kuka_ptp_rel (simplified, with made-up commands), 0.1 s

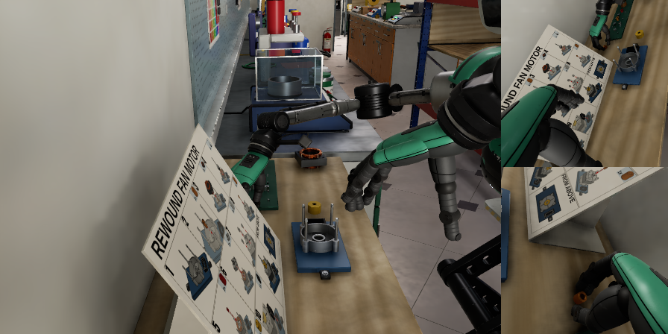R joints 80 45 -73 85 90 -50 -21, 611 -119 877, 7 9 -99, 59 80 11, 21, tips 15 29 124, 23 65 126, 6 65 125, -10 40 66, -21 39 59. L joints 128 91 -88 122 113 -78 -9, 400 282 1094, 1 -1 -100, -71 71 -1, 96, tips 15 12 123, 21 -106 124, 4 -106 125, -13 -107 122, -28 -104 102. Torso joints 211. Base. Camera 573 762 1363, 3 -92 -39, -100 -2 -3

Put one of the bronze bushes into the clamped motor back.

R: PTP_REL {A1 0.01, A2 -0.09, A3 0.02, A4 -0.16, A5 0.04, A6 -0.03, A7 -0.10}
R: GRIP(11.7)
R: SET_thumb({thumb_x 0.0, thumb_y 2.5, thumb_z 0.0})
R: SET_index({index_x 0.0, index_y -3.1, index_z 0.0})
R: SET_middle({middle_x 0.0, middle_y -2.6, middle_z 0.0})
